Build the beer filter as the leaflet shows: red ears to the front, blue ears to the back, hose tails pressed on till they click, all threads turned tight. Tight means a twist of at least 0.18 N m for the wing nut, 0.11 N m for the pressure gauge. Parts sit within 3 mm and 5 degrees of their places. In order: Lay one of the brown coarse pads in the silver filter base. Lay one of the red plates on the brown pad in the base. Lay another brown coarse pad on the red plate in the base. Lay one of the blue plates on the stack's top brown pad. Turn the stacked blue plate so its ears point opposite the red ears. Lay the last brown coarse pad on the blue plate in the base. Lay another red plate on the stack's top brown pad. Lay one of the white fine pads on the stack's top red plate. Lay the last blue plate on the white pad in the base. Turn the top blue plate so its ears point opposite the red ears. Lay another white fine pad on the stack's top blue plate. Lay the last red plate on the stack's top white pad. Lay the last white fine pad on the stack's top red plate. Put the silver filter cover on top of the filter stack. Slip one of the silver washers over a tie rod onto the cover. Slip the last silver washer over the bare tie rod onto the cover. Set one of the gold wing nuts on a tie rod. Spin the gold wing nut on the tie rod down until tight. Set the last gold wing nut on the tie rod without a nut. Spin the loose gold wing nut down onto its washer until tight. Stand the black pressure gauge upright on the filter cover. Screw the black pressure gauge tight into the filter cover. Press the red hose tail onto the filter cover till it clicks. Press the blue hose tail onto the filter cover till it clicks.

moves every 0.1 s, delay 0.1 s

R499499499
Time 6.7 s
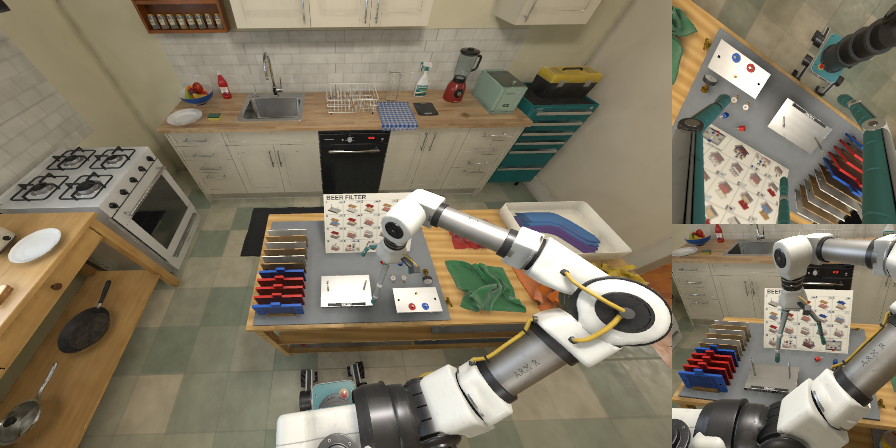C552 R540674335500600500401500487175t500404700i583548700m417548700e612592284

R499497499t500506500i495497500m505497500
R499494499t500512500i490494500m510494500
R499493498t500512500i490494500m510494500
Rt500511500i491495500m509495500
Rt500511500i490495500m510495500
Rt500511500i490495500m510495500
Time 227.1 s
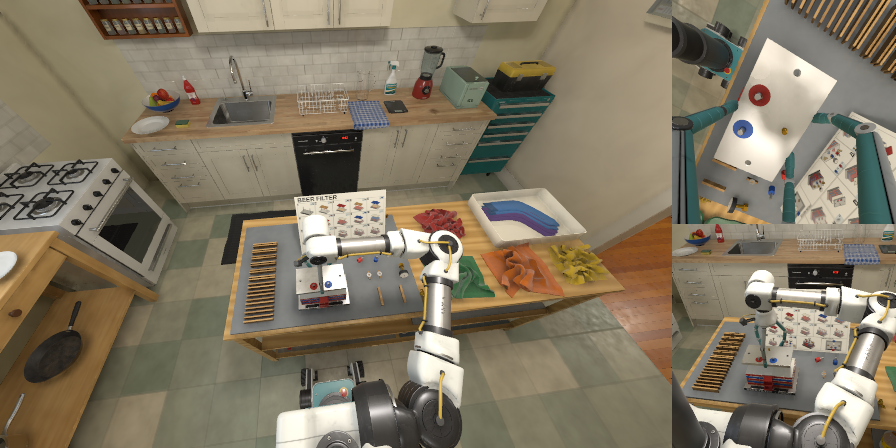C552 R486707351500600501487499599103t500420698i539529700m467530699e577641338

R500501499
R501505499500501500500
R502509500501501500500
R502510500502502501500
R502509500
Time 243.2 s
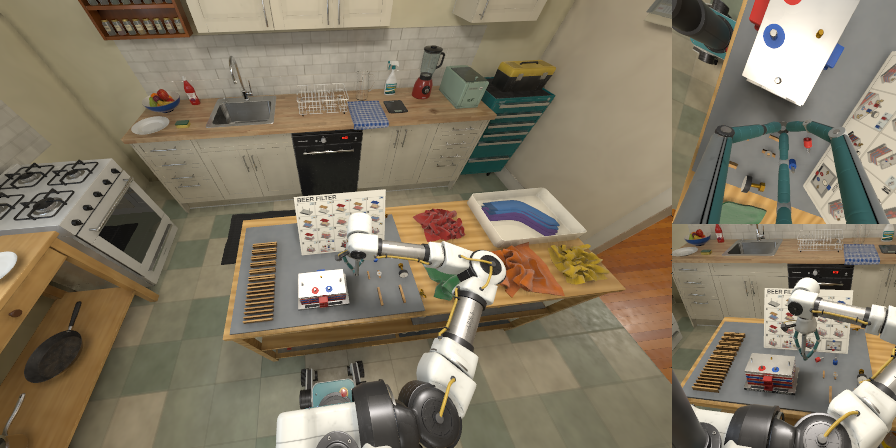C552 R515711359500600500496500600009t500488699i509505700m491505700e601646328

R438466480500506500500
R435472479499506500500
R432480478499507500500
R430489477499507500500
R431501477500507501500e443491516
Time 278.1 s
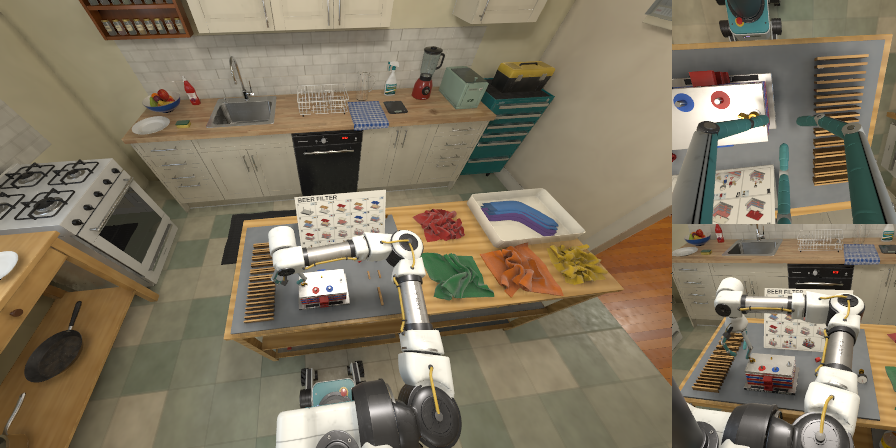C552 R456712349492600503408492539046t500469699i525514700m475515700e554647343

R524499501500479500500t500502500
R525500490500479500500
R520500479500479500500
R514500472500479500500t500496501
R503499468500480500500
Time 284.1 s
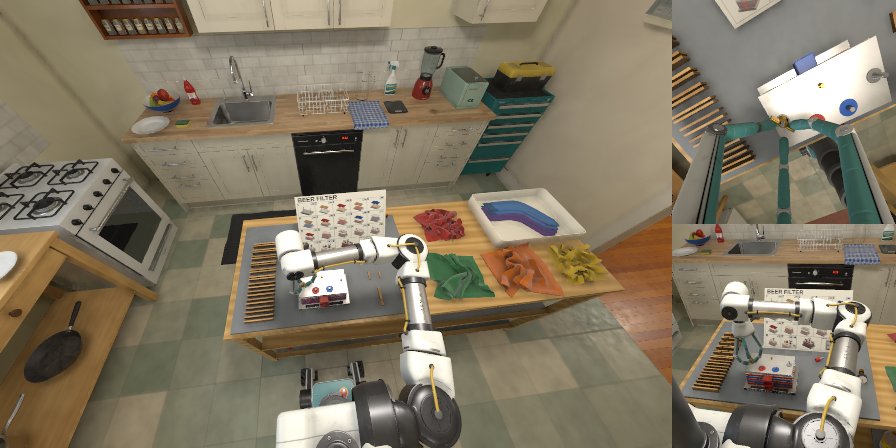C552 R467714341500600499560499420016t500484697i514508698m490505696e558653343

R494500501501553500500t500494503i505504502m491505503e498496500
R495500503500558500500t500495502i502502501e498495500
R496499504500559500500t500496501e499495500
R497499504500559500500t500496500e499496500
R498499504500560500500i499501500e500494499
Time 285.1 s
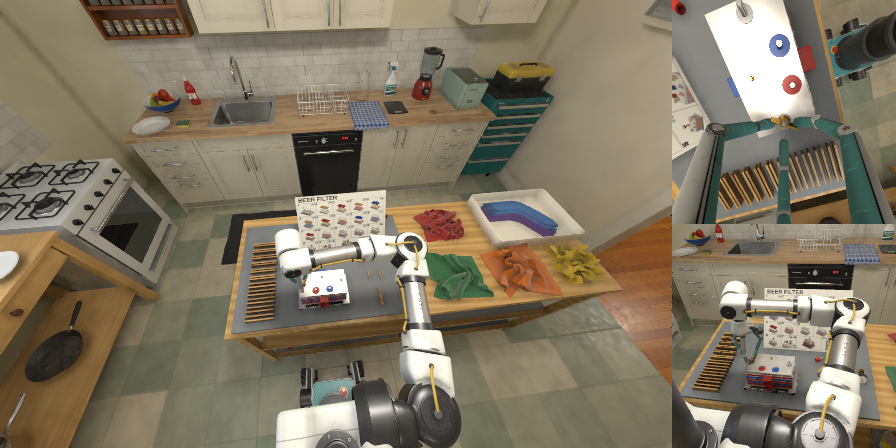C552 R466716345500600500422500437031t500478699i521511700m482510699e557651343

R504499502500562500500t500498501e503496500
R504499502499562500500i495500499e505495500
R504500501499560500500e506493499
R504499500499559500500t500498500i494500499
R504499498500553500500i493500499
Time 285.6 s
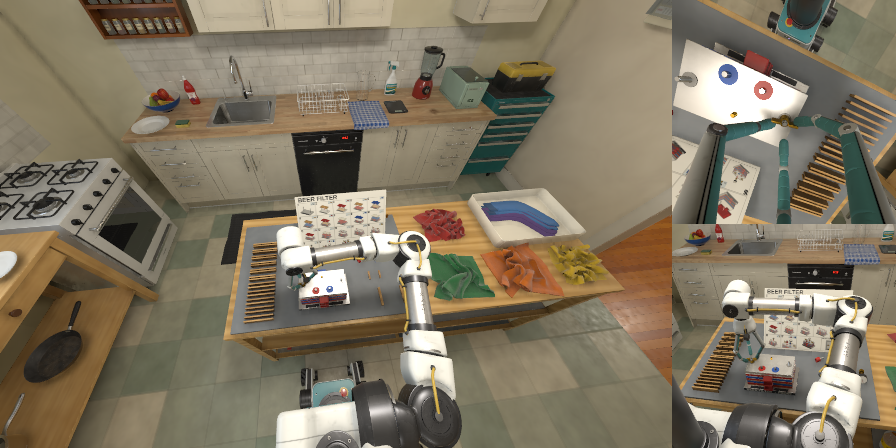C552 R467715346500600500401500512032t500479700i523511700m482510699e559648342

R503500497500546500500i491501499
R502500496500531500500i490501498
R500499496i488501498
Ri487501498
Ri486501497
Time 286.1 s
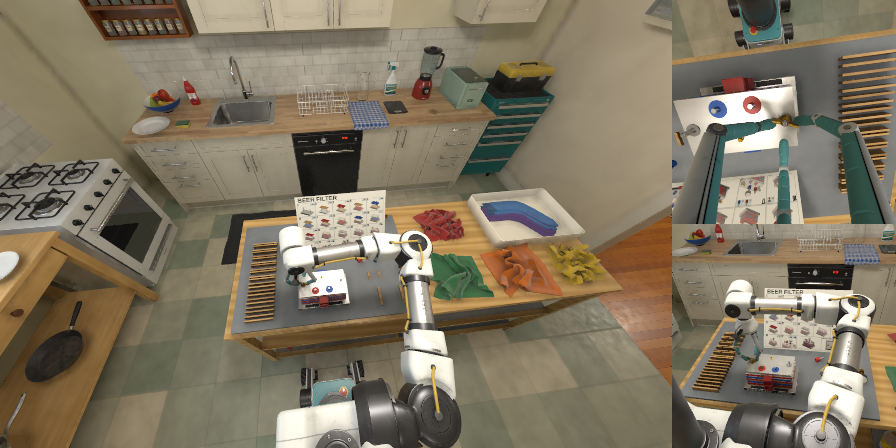C552 R468716347500600500414500551032t500479699i523511700m482510699e559648343

Ri486501497
Rt500497501i485501497
R498499497500501500500i485500497
R498499497500500500500i484500497
R498499497500496500500
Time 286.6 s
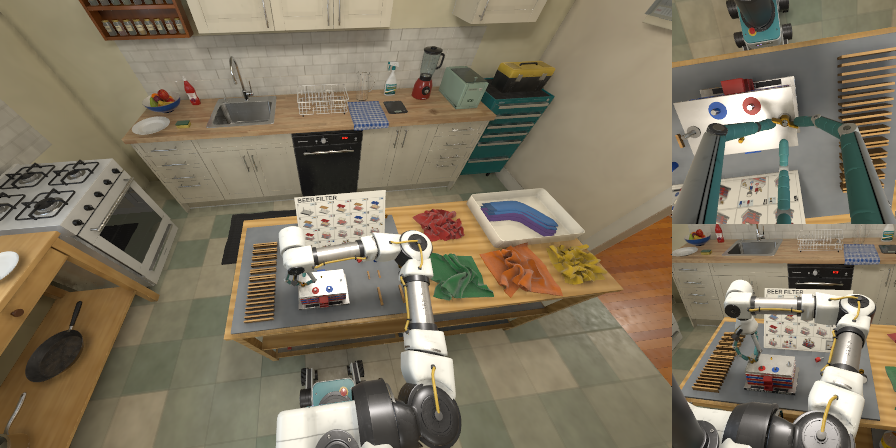C552 R468716347500600500414500551031t500479700i522511700m482510699e559648343

R497499497500490500500t500497500i483500496
R497494497500483500500
R498488498500480500500i484500496
R505480500500487500500
R516474504500500500500
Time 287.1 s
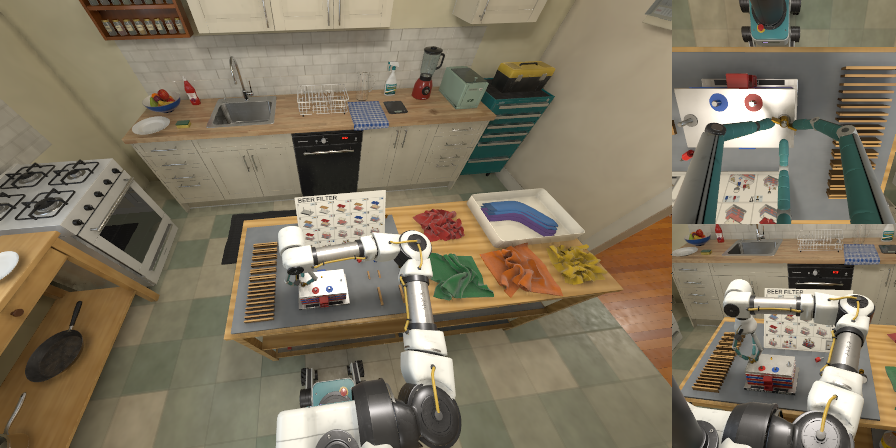C552 R468714346500600500406500534031t500476700i516513700m482510699e559647343

R534475511500518500500i488498496
R552481516500532500500t500502500i500498500
R564487519500542499500i511499503e560490486
R570491520500547499500t500502500i512500503
R572494520499552499500t500501500i508500502
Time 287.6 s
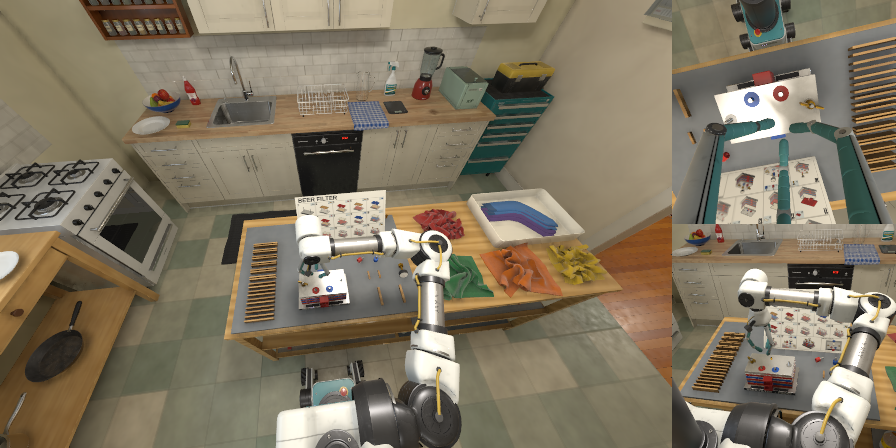C552 R486707353500600500425500566028t500478700i515510699m482510699e577643340

R573497521498555499500
R575499522497558499500i502500500
R576500522496560499500
R576501523495561500500e556502469
R575503524495561501500
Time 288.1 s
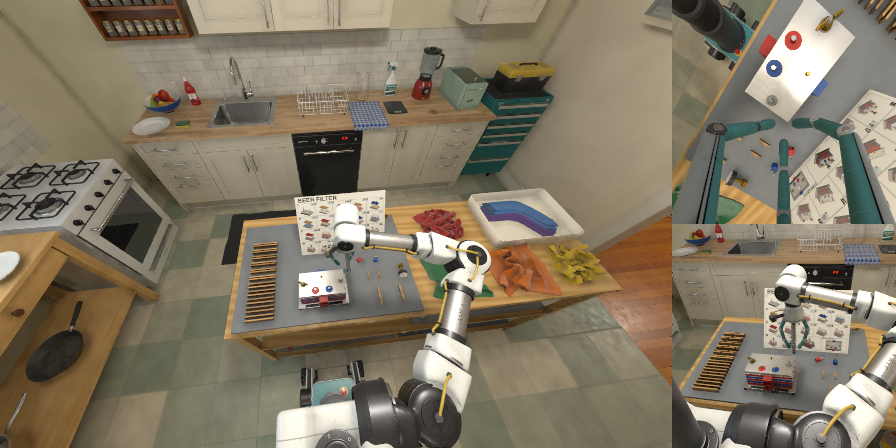C552 R515706362499600496492504600030t500478700i519510699m482510699e599644330

R573505526495559502500
R572505527495558502500
R571507529494557503500
R571509531494557504500e536509468
R569512536495556506500e531509470
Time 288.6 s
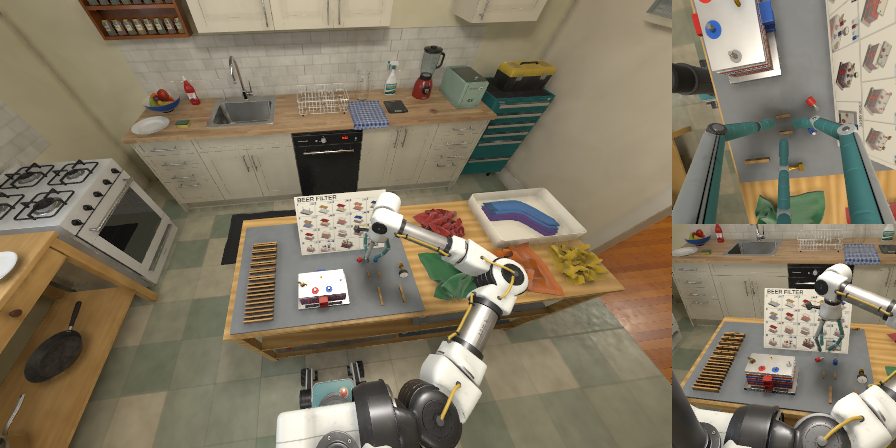C552 R542707372490599492565513575030t500478700i519510699m482510699e616645317

R566514540497555507500
R562516543498553508500
R558518546498551509500
R553519550499549510500
R547521554501546510500
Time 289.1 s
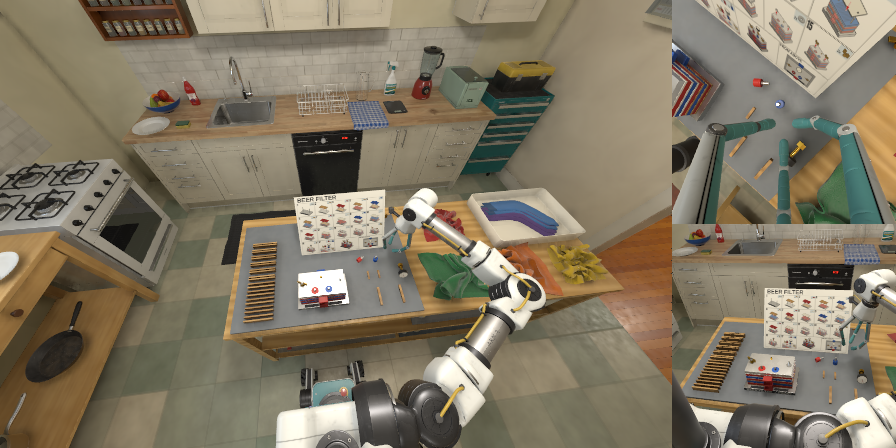C552 R564715391475597499596525514030t500478700i519510699m482510699e624650309

R539522559502543510500
R531524563504540509500e491512511
R522524566504537509500e484510518
R514524568505536508500
R504523567506534507500
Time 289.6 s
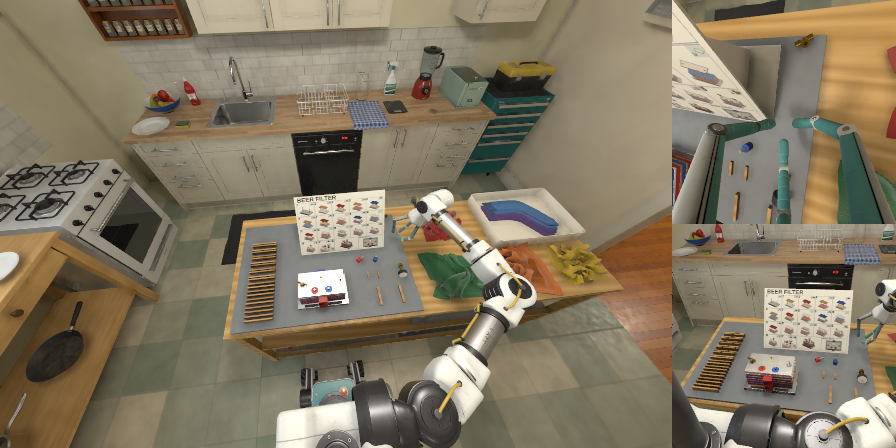C552 R576724417467593518586537465030t500478700i519510699m482510699e620654313

R495522567506532506500
R488520563506530504500
R485518559505527503500
R483515552504524502500e458509532
R483513544503521501500
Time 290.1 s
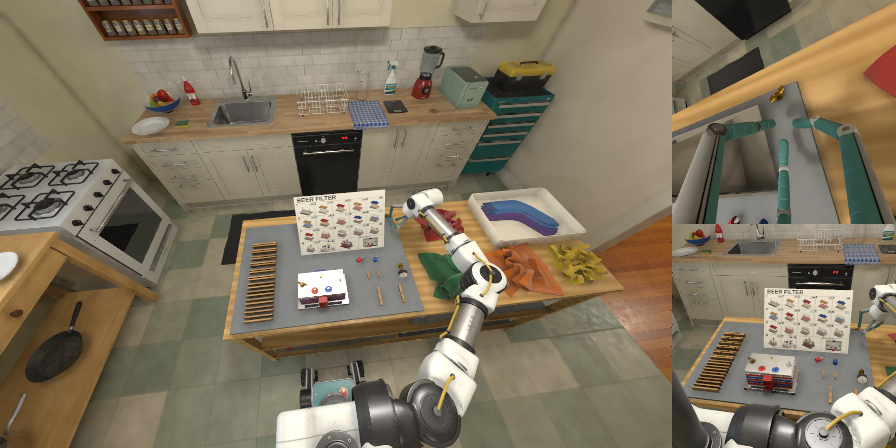C552 R573732442472589535563545437030t500478700i519510699m482510699e606659325

R485510535502517500500
R488507527501514499500
R492505518501509499500
R495502510501506499500
R497500504
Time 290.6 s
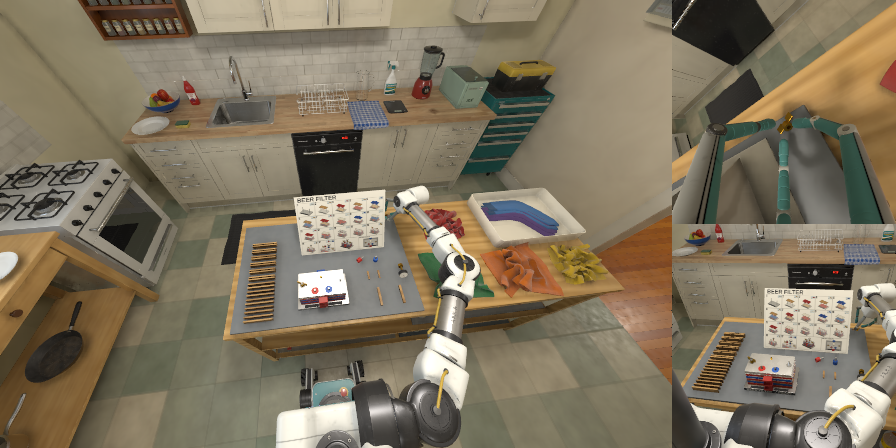C552 R570736453479589541551546427030t500478700i519510699m482510699e595661332

R498499500
hold
R498499498500500500500
hold
hold
R498500498500499500500
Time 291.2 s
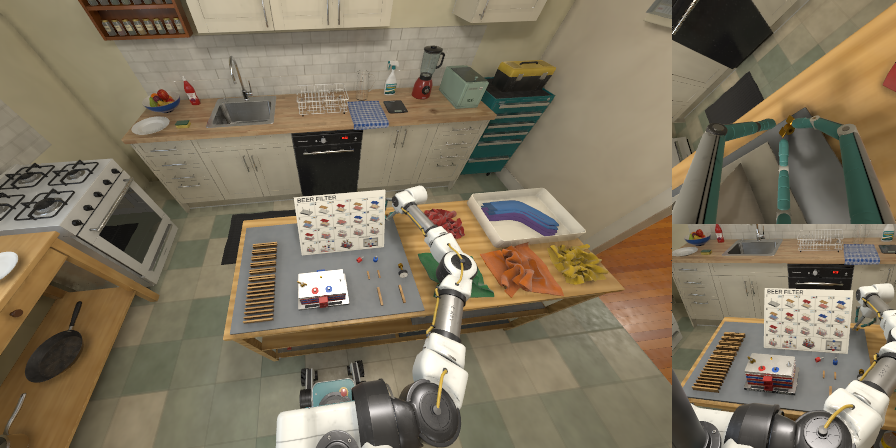C552 R570736454479589541550546427030t500478700i519510699m482510699e594661332

R498503498501498499500
R498508498501497498500
R498512498501496498500
R498513498
R498512498501498499500
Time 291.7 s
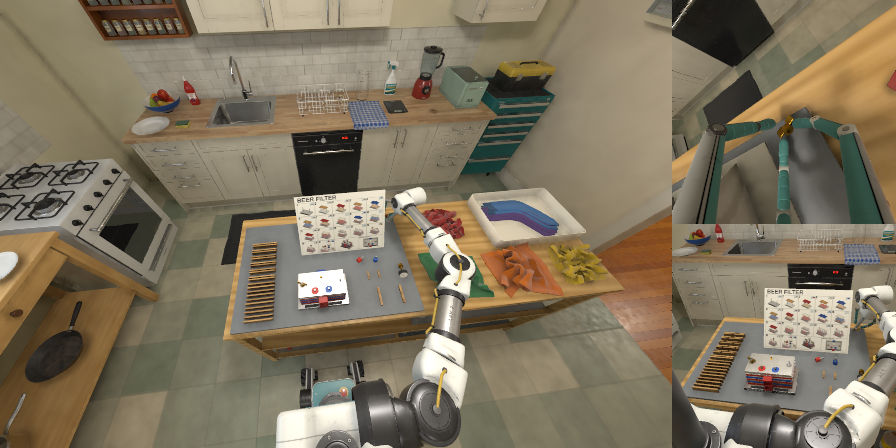C552 R569740454479589541554545429030t500478700i519510699m482510699e594663332

R499508498
R500505497
hold
hold
Rm500501500
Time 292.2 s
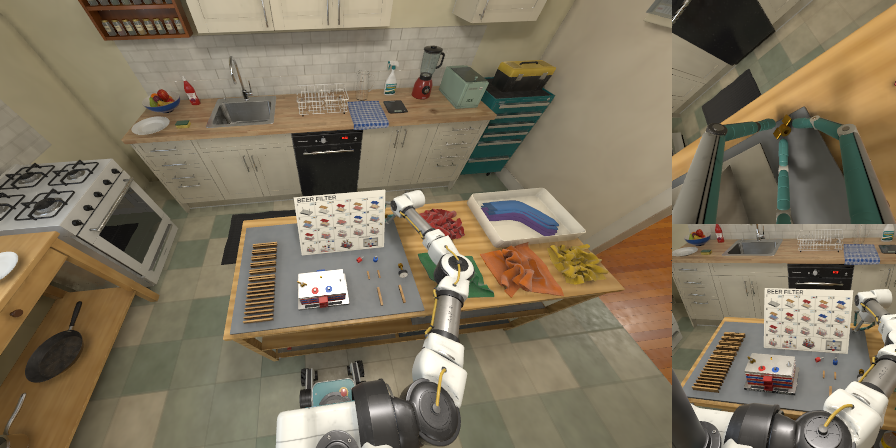C552 R569742454479589541554546430029t500479700i518510699m482509699e594664332

Rt500503500i498499500m502500500
Rt500502499
Rt500504499i495497499m506498499
Rt500504499i495497499m505498499
Rm504498499
Rt500503499i497499499m503498499
Rt500502500i497499500
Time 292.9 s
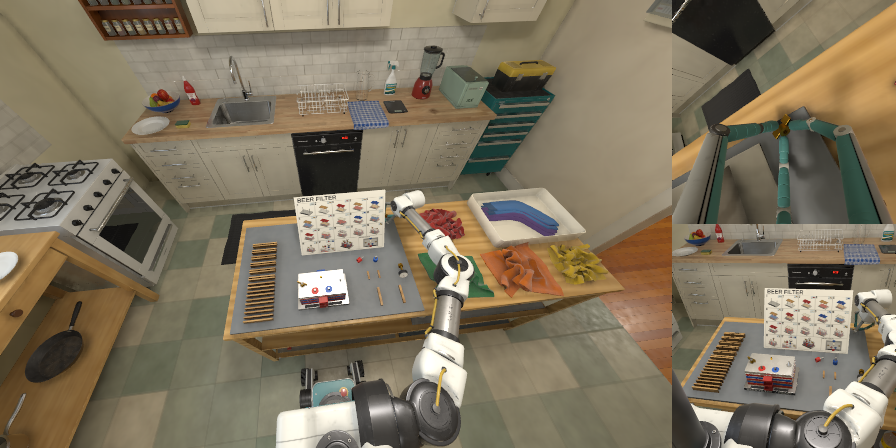C552 R569742454479589541554546430017t500485698i513507698m487507698e594664332

Rt500502500
Ri498499499m502499500
Rt500502500i497498499m503499500
Rt500501500i498499499m502499500
Ri499500500m501500500
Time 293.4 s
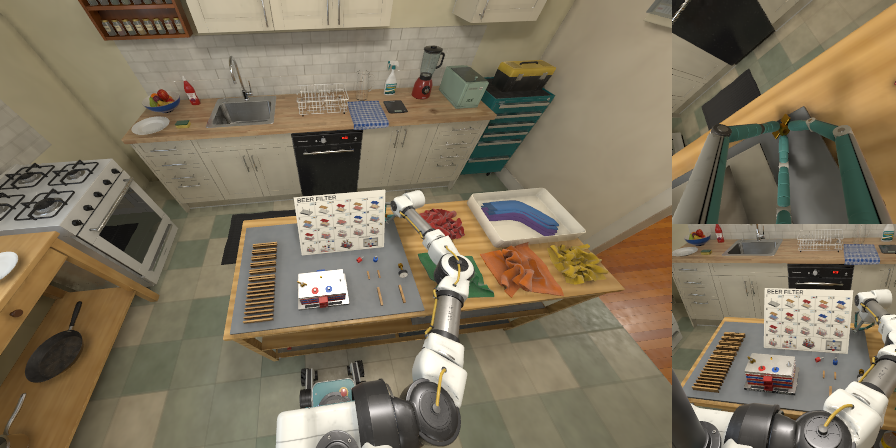C552 R569742454479589541554546430015t500486699i513507698m488507699e594664332

Rt500499500
Ri500500501
Rm500501500
hold
R498498497
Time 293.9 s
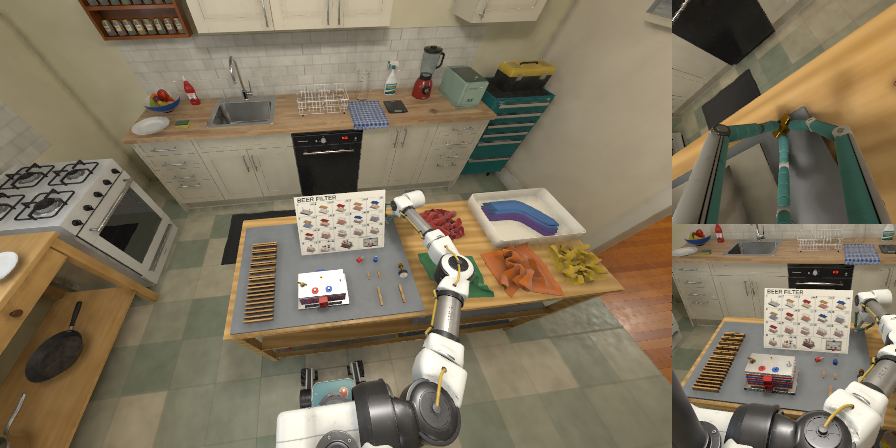C552 R569742454479589541554546430017t500485699i513507700m488507699e594664332

Rm499500500
hold
hold
R499498496
R500498494
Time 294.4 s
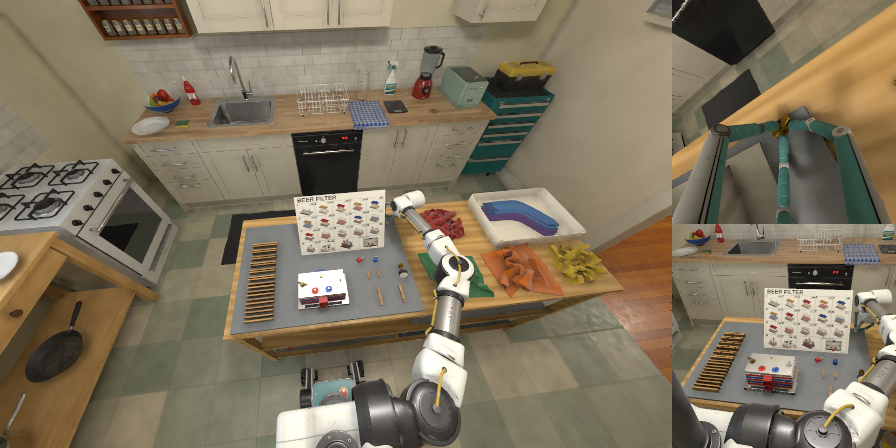C552 R569742454479589541554546430017t500485699i513507700m487508699e594664332

R503498490500499500500
R505498486
R507499479500498500500
R508499473500497500500t500498501i502501500m499501501e528497483
R510499467500495500500
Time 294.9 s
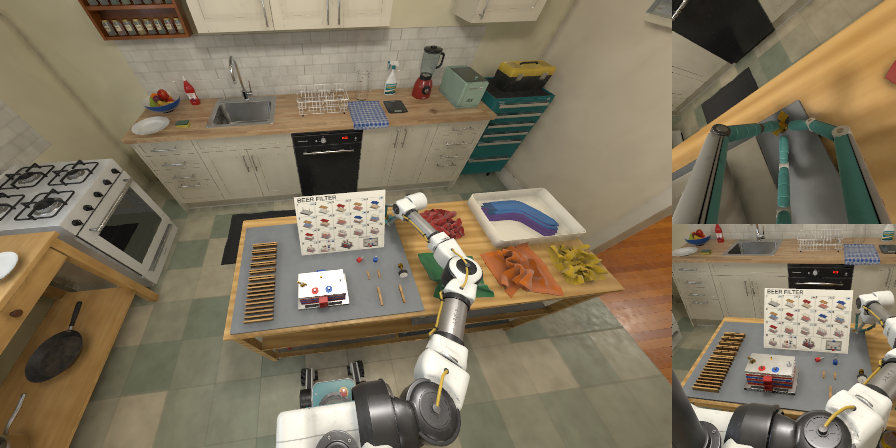C552 R571742449479589541556546430018t500484699i513507700m487508699e602664328

R510498464500494500500
R510498462500494500500
R509498462500494500500m499501500
R508498461500494500500
R508498461500493500500
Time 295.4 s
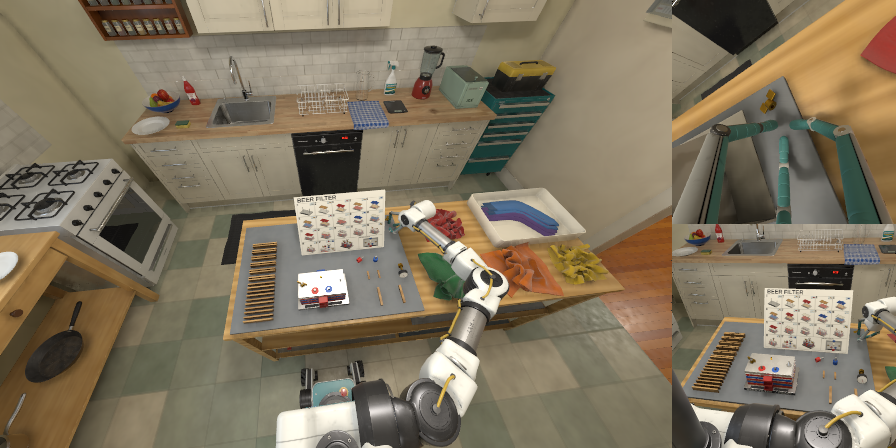C552 R575742435476589540561546435021t500483700i515508700m486508699e615662317

R507498460499492500500
R507499460499491500500e524496473
R506499461499489500500
R507499461500485500500
R506498463500481500500
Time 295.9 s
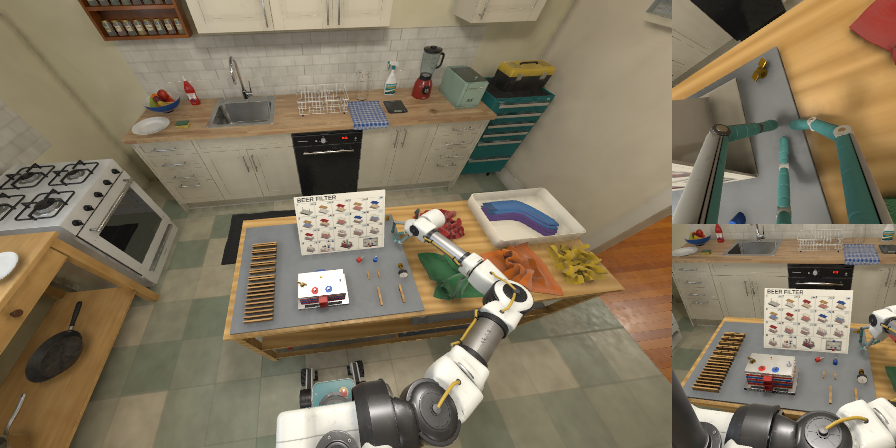C552 R578742420471589536569545443021t500483700i515508700m486508699e625661307

R506498464500477501500
R505498467500472500500
R505499470500467500500
R503498474500463500500
R502499478499460500500
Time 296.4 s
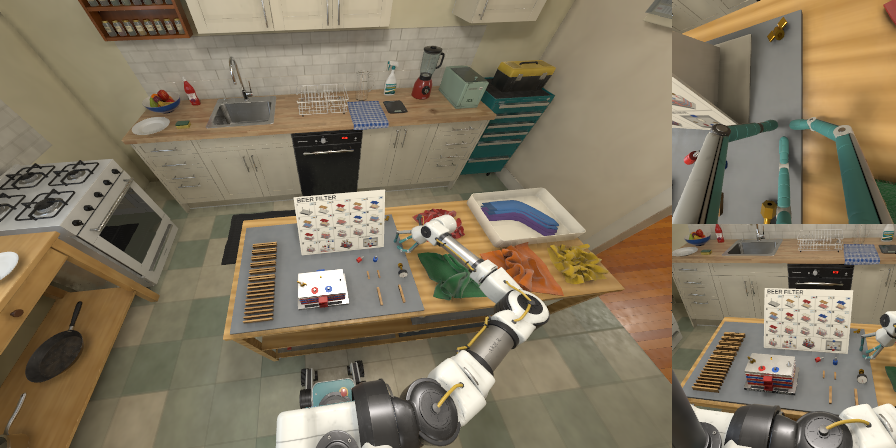C552 R580742407460589523585545472021t500483700i515508700m486508699e629661302

R500498483499460500500e484502522
R498498487500462500500e481502527
R497498491500469500500
R498498493500476500500t500498500i502502500m497502501
Rt500494500i506503500m493504501
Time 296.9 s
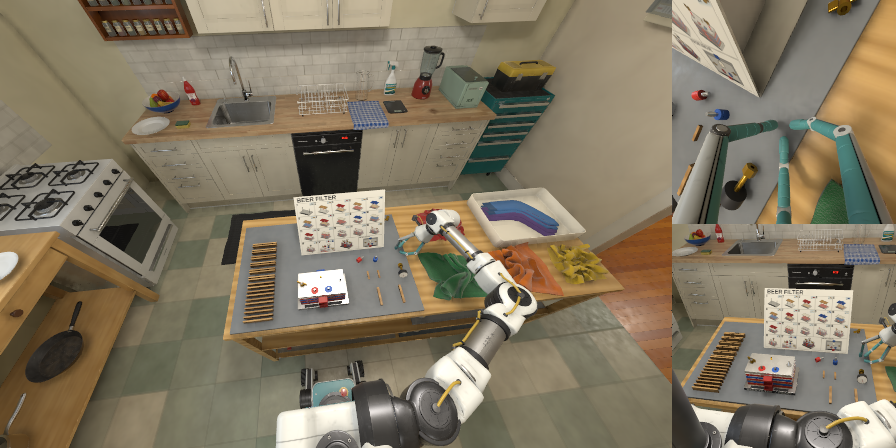C552 R580742401454589502588546513021t500482700i515509700m486508699e624662308

Ri505503500m492505501
R499499498m492505500
R499499499500499500500m493505500
hold
Rm495504501
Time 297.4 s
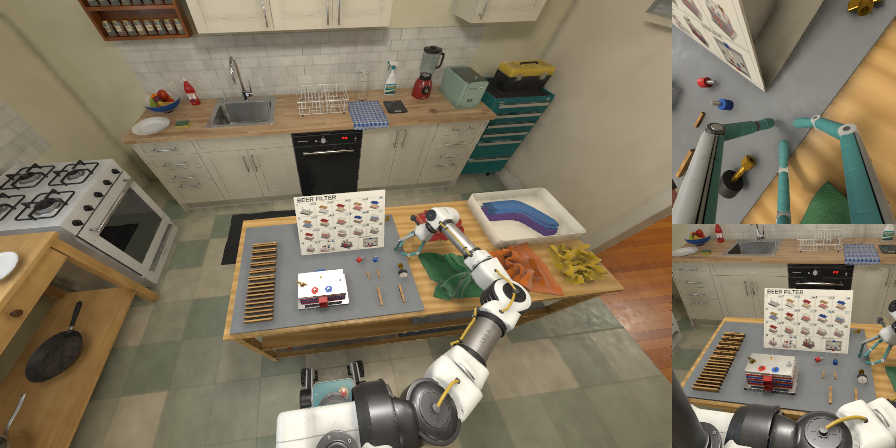C552 R580742401454589499587546518034t500477700i520511700m479511698e623662310

hold
Rm496504502
hold
Rm497504502
Rm497504502
hold
Rm497504502
R499497502500502500500
R498494507500506499500t500503500i497499500m500502502
R497488518500514498500t500502499i497499499m502500500
R496483529500524497500t500505499i494497499m507497498
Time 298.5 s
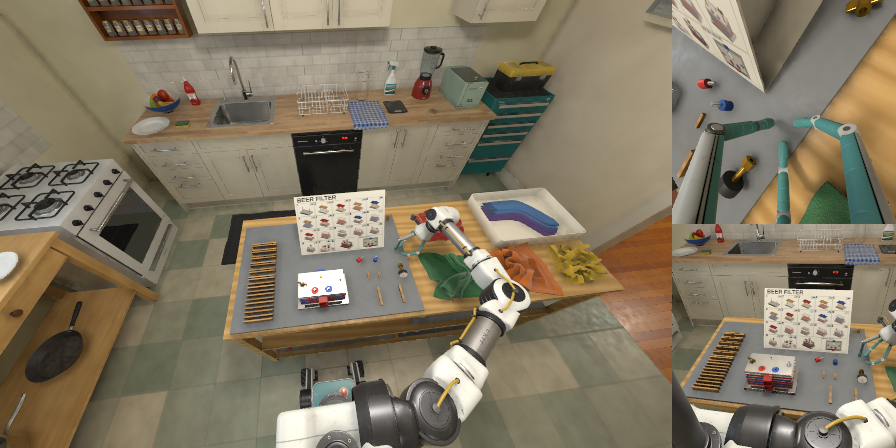C552 R580741402454589500588545515033t500478700i519511700m478513701e622661311

R494479542499535496500t500505499i495497499m507495498
R493480551499543496500i496497499m505497498e485491518
R490484558498545496500t500499500i501500500m500500501e476491524
R488489560498544496500t500497501i503502501e468493531
R486494559498541496500e460496536
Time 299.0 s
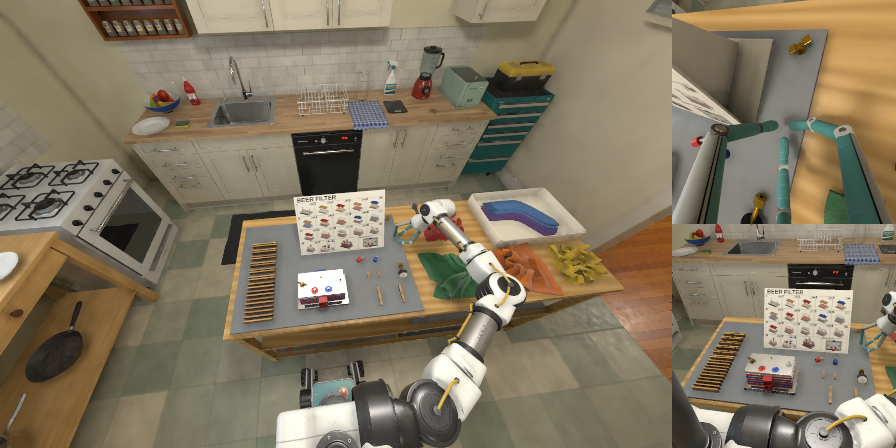C552 R578735421463591518587541472022t500482699i514508698m484509699e616658317

R485497557498537497500i502501501e453498538
R485500552499533497500
R485501546499528498500
R486503536499522498500
R488502528499517499500
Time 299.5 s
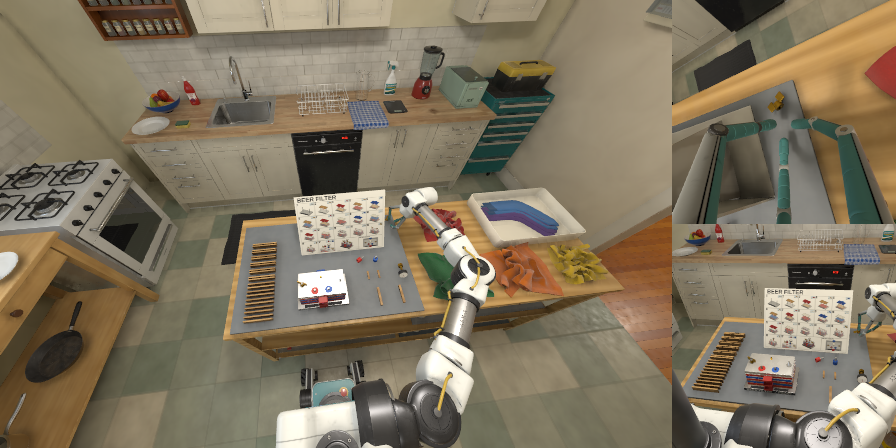C552 R574736443477593529566536434026t500480700i517510700m483510700e598658330

R492501518500511499500
R495500509500507499500
R498499503
hold
hold
